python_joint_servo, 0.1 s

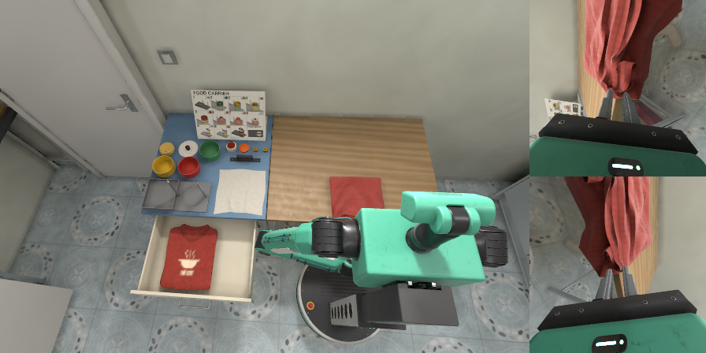R joints 23 30 -120 125 -51 -110 15, 224 -100 215, 86 1 -50, 50 0 86, 18. L joints 10 36 -105 125 -58 -100 8, 228 109 213, 87 1 -50, -50 0 -87, 18. Torso joints 746. Base. Camera -183 401 1625, 45 7 -89, 6 -100 -5
right.servo_j([0.398, 0.532, -2.087, 2.184, -0.889, -1.916, 0.257])
right.gripper.move(0.018)
left.servo_j([0.180, 0.621, -1.838, 2.180, -1.011, -1.752, 0.138])
left.gripper.move(0.018)
torso.move(0.746)
base.move(0.000, 0.000, 0.000)

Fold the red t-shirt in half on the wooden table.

right.servo_j([0.374, 0.539, -2.073, 2.185, -0.910, -1.907, 0.243])
left.servo_j([0.156, 0.624, -1.825, 2.181, -1.030, -1.744, 0.130])
